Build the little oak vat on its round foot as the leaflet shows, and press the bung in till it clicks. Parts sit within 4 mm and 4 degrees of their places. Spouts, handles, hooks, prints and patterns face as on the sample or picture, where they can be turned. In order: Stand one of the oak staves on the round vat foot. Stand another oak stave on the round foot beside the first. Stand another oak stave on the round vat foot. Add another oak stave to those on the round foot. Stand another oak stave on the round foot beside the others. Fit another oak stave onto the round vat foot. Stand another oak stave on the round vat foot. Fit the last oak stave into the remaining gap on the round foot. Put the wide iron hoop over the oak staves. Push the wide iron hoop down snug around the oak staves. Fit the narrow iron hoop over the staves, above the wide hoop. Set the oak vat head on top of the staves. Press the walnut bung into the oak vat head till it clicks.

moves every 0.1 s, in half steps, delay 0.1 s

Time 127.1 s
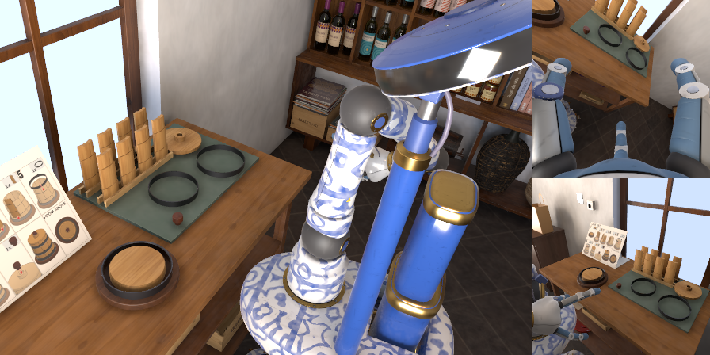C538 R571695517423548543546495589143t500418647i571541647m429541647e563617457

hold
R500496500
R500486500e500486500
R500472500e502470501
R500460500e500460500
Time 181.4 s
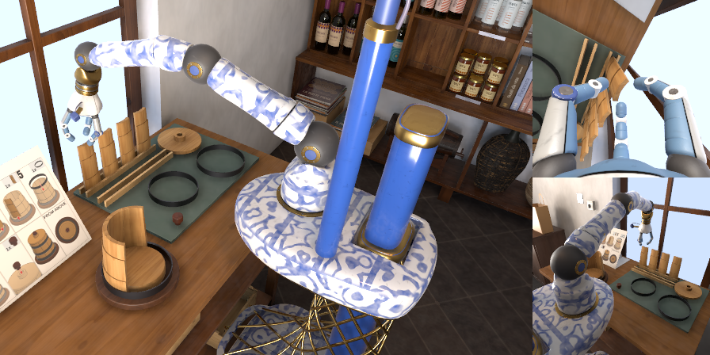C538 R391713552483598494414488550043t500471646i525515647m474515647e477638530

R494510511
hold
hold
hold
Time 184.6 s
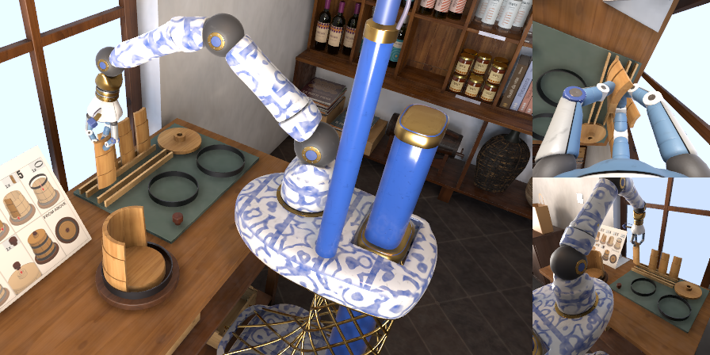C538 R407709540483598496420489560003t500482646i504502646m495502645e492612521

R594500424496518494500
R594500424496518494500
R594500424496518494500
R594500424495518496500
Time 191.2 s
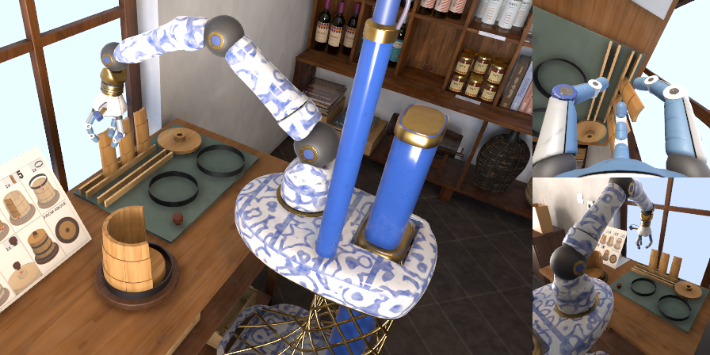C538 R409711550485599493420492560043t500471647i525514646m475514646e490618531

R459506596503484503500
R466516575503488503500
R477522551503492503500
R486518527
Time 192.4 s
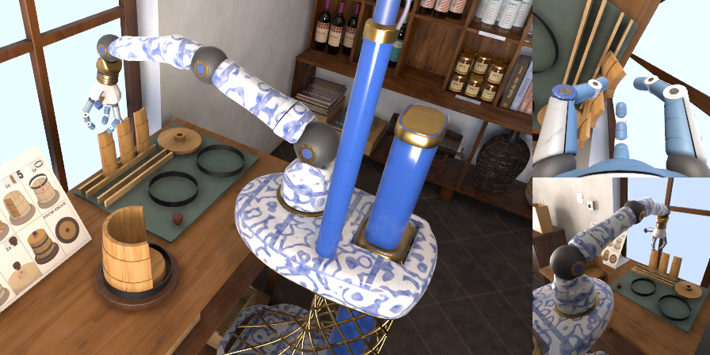C538 R399716573483598493413489548043t500471647i525514646m475514646e482643542

R501524498t500505500
R501530498t500505500i496498500m504498500
R500528500t500505500m504498500
R500524500t500505500i497498500
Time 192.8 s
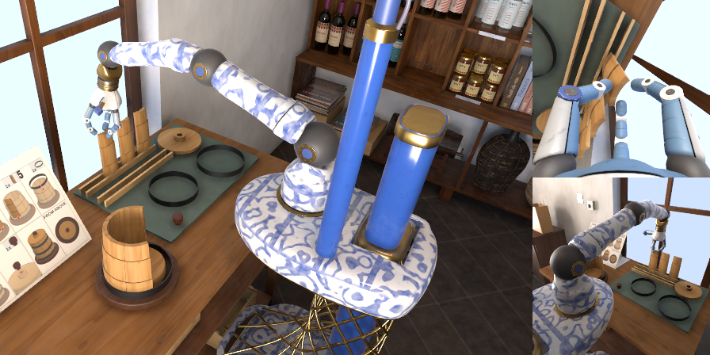C538 R399721573483598493414489550032t500477647i521512646m479512646e481645543

R503514499t500505500i496498500m504498500
R503506499t500505500m504498500
R503502499t500505500i496498500m504498500
Rt500499500i496498500m504497500
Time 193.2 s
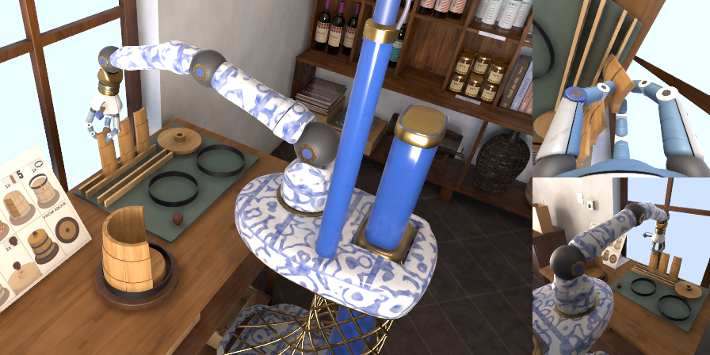C538 R399724573483598493414489550022t500483647i517510646m483510646e481645543

Rt500499500i496497500m504497500
Ri496497500m504496500
Ri496497500m504497500
Ri496497500m504497500
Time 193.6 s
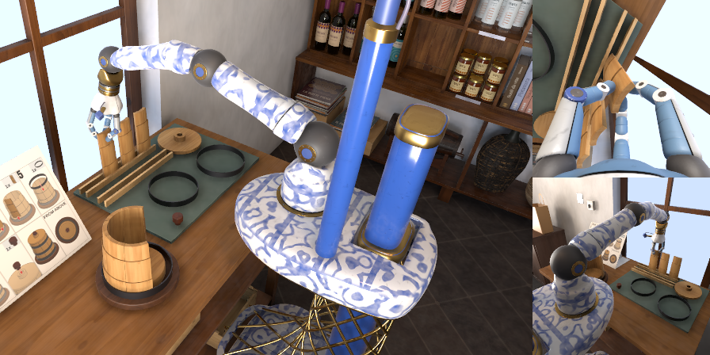C538 R399724573483598493414489550017t500482647i513508647m487508647e481645543

Ri496497500m505497500
Ri495497500m505496500
Ri495496499m505496499
Ri495496499m502498499
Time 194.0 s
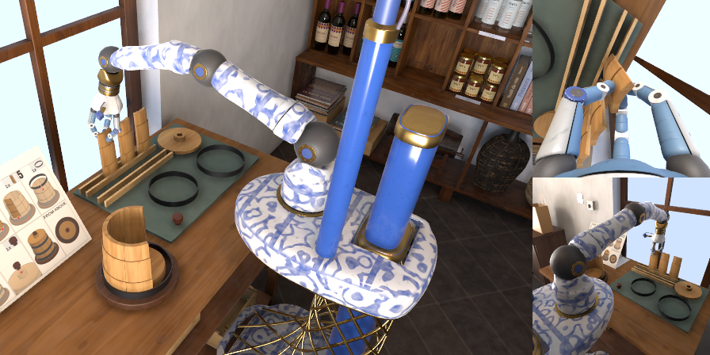C538 R399724573483598493414489550011t500481647i509506647m491506648e481645543

Rt500503499i498498499m503498498
Rt500516492i483489488m518489487
Rt500528483i470482471m532481471
Rt500536475i462477457m539477457
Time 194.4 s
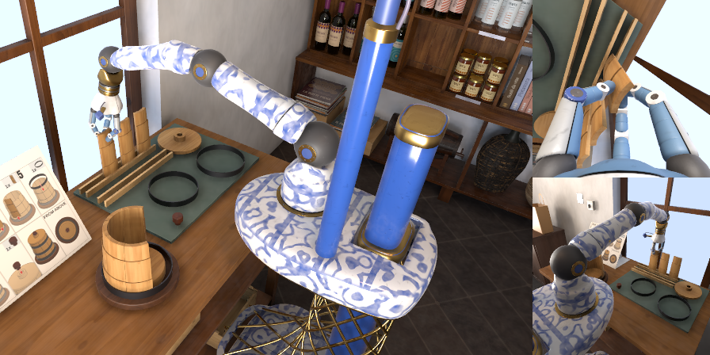C538 R399724573483598493414489550007t500482647i506505647m494505647e481645543

Ri464478459
Rm537478459
Rt500533477
hold
R499496502
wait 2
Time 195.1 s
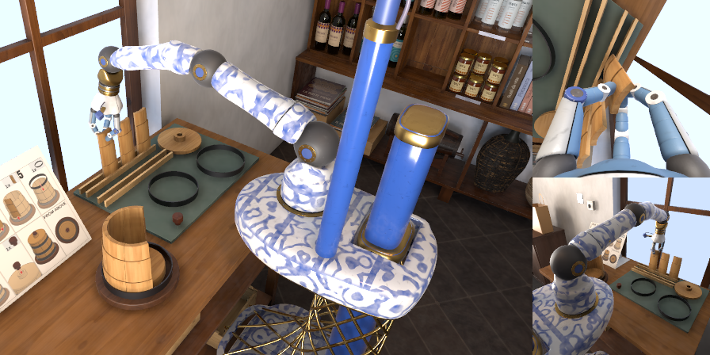C538 R399724573484598493414490550003t500484646i505504645m496504645e481645543

hold
R500480500
R500458500
R503440497500498500500
R508432490500494500500
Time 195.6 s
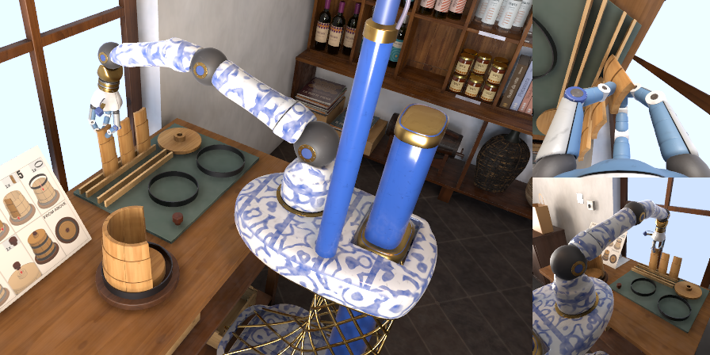C538 R399721573484598493414490550003t500484646i505504645m496504645e482643543

R524450470500484500500i464479461
R539472450499474497500m536478460
R555488431499464496500
R566496418499456496500
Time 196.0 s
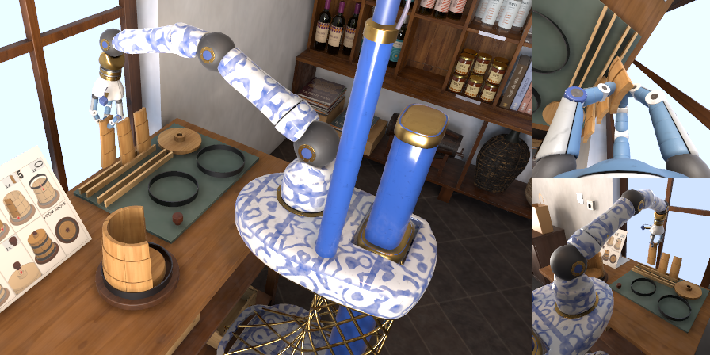C538 R403710568484598491410489542003t500484646i505503645m496503645e486631540

R571498409498452495500
R574500408498450493500
R574500408498450493500e541448481
R572500407500452494500e539454480
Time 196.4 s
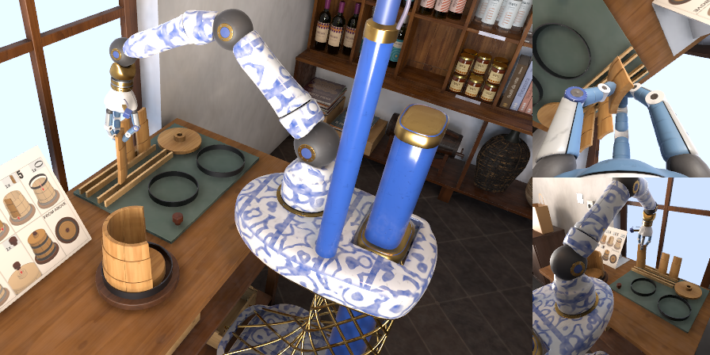C538 R417709550491599487401492511003t500484646i505503645m496503645e496614535

R572498407500452494500e535458474
R572498407500450494500
R572500407500450494500
R570500408500452494500
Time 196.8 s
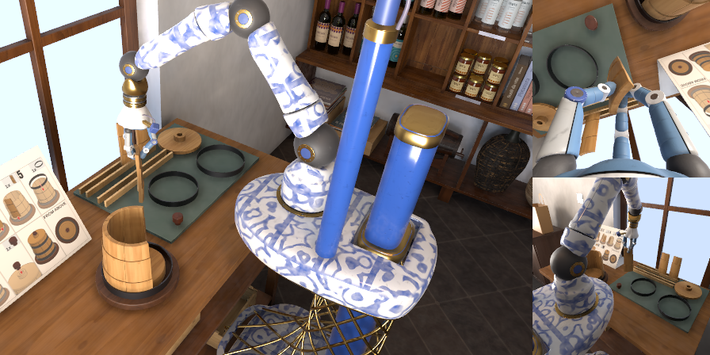C538 R436709528500599487405496469003t500484646i505503645m496503645e505604529

R570500406500450494500
R570500406502452494500
R569498410502454494500
R559500413501454496500
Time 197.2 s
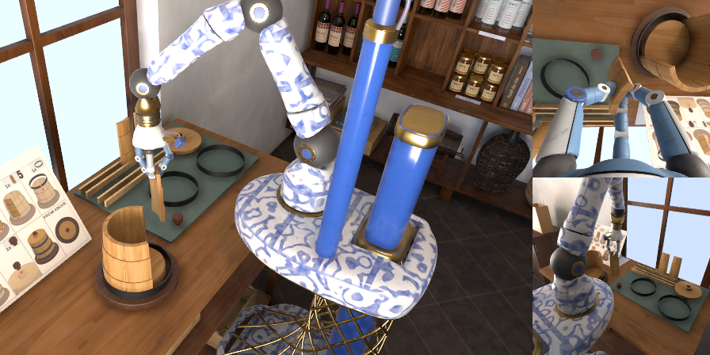C538 R451709508507599490422499437003t500484646i505503645m496503645e511597521

R530504417501458496500
R500506423501464496500
R483510436501472496500
R476510449501482498500
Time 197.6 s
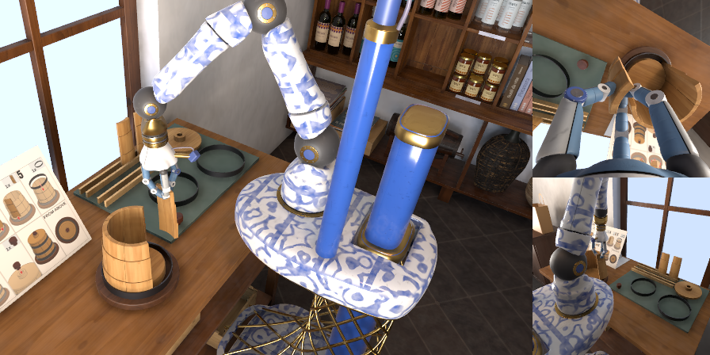C538 R459710492512599494443502418003t500484646i505503645m496503645e510596515

R484506469
R492502486498498499500
hold
R500500500
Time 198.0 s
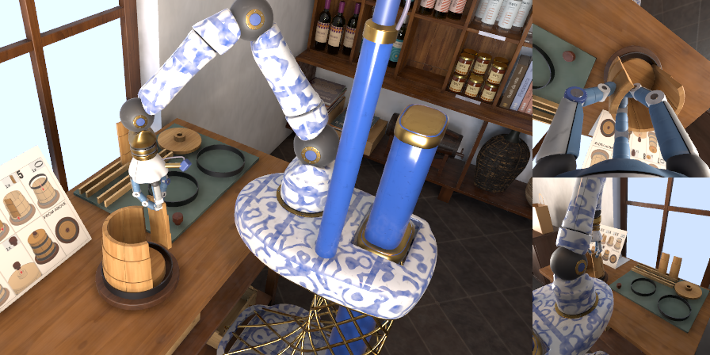C538 R456712483514599496453503412003t500484646i505503645m496503645e505599513

hold
hold
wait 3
R503500499
hold
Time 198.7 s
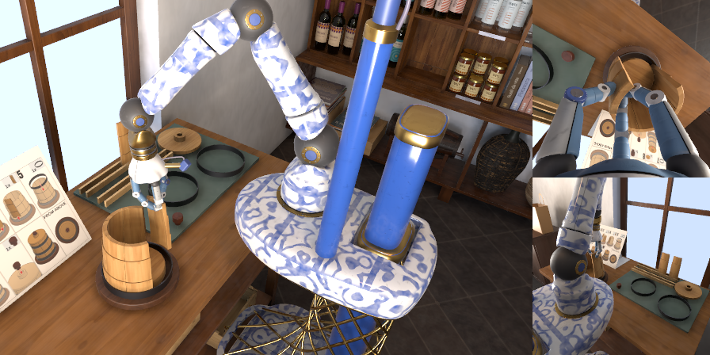C538 R456712483514599496453503412003t500484646i505503645m496503645e505599513

hold
hold
R490510505499502504500
R480522508496506505500
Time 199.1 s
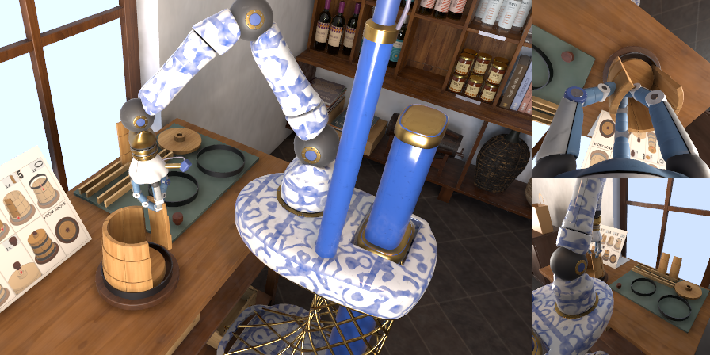C538 R456712483514599496453503412003t500484646i505503645m496503645e505599513

R485528505
R493530502
R498528499
R499524502
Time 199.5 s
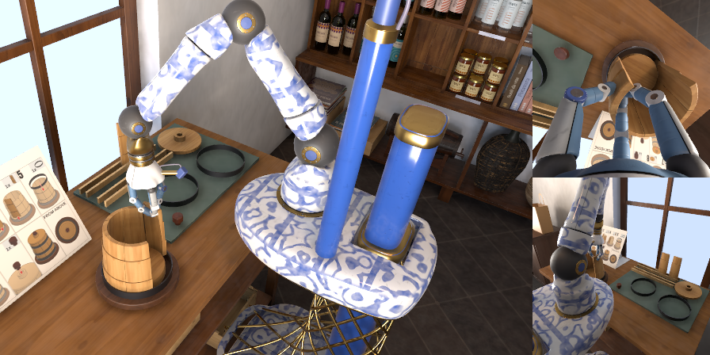C538 R453719483512599494450500413003t500484646i505503645m496503645e501602514

R502522501
R500518500
R500510500
hold
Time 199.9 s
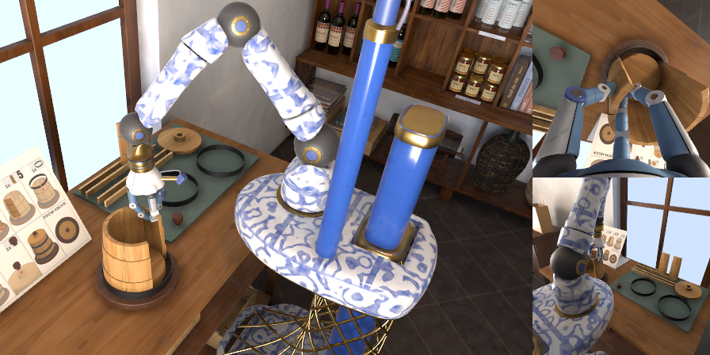C538 R453722483512599494450500413003t500484646i505503645m496503645e498604514

hold
Rt500518490i479487483m521487483
Rt500499500i499500500m501500500
R500504500i501500500m499500500
Rt500499500i501501500m499501500
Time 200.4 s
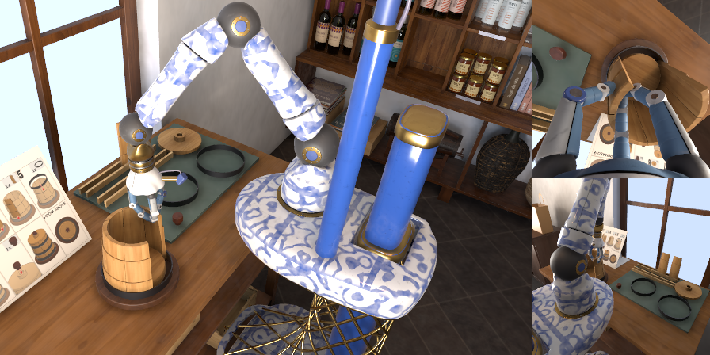C538 R453722483511599494450500413006t500482646i506504646m495504646e498604514

R501500503t500499499i501500499m499500499
R501498503t500498499i501501499m499501499
R500496500t500491500i511506500m489506500
R500492500t500483501i516509501m483509501
